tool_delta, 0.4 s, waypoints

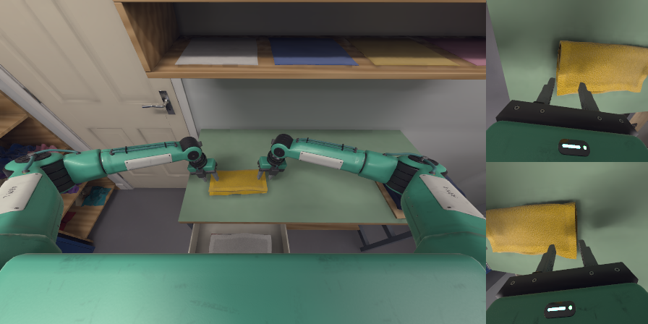R 103 643 412, -21 98 -2, 97 21 12, 47. L -149 645 402, 21 98 0, 98 -21 -5, 48. Base. Head 0 52. Camera 1527, 0 79 61, 100 0 0

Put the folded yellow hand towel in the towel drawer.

R510502503502502510500 L510499503499501490500 B500500500
